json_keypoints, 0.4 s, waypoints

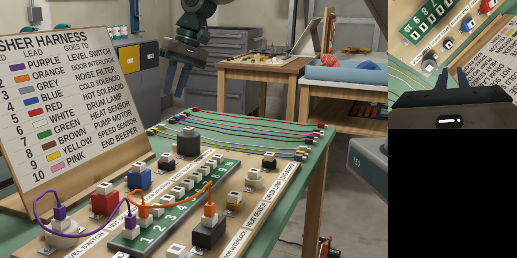R 633 -143 194, 30 11 -95, 88 36 32, 23. Base. Camera 672 871 417, -9 -95 -30, -100 9 0
{"arm": {"points": [596.5, -155.8, 307.9, 614.1, -150.6, 187.4, 651.6, -135.2, 201.1]}, "base": [0.0, 0.0, 0.000]}

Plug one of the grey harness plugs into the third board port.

{"arm": {"points": [613.6, -248.0, 243.5, 645.5, -277.8, 129.7, 675.8, -248.9, 138.7]}}
